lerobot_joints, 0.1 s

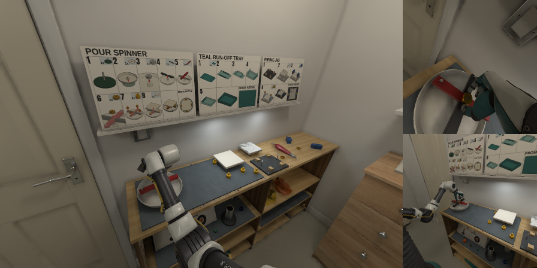R joints 44 1 83 1 -88 -1, 635 -237 101, 0 0 -100, 100 2 0, 20, tips 15 22 124, 16 70 126, 7 43 74, -10 40 66, -22 39 59. Torso joints 345. Base. Head -38 24. Camera 85 -60 618, 71 -56 -44, -61 -79 2
{"j1.pos": 44.0, "j2.pos": 1.1, "j3.pos": 83.2, "j4.pos": 1.4, "j5.pos": -87.9, "j6.pos": -1.2, "grip.pos": 20, "thumb_x.pos": 14.5, "thumb_y.pos": 22.3, "thumb_z.pos": 124.2, "index_x.pos": 15.6, "index_y.pos": 70.4, "index_z.pos": 125.7, "middle_x.pos": 6.7, "middle_y.pos": 43.3, "middle_z.pos": 74.1, "ring_x.pos": -9.6, "ring_y.pos": 40.4, "ring_z.pos": 65.8, "little_x.pos": -21.5, "little_y.pos": 39.3, "little_z.pos": 59.1, "t1.pos": 344.9, "forward.pos": 0.0, "left.pos": 0.0, "turn_left.pos": 0.0, "pan.pos": -37.5, "tilt.pos": 24.0}

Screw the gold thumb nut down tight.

{"j1.pos": 44.0, "j2.pos": 1.1, "j3.pos": 83.2, "j4.pos": 1.4, "j5.pos": -87.9, "j6.pos": -1.1, "grip.pos": 13, "thumb_x.pos": 14.5, "thumb_y.pos": 27.3, "thumb_z.pos": 124.2, "index_x.pos": 15.0, "index_y.pos": 64.7, "index_z.pos": 125.1, "middle_x.pos": 6.7, "middle_y.pos": 43.4, "middle_z.pos": 74.3, "ring_x.pos": -9.6, "ring_y.pos": 39.8, "ring_z.pos": 65.7, "little_x.pos": -21.5, "little_y.pos": 39.4, "little_z.pos": 58.9, "t1.pos": 344.9, "forward.pos": 0.0, "left.pos": -0.1, "turn_left.pos": 0.0, "pan.pos": -37.5, "tilt.pos": 24.0}
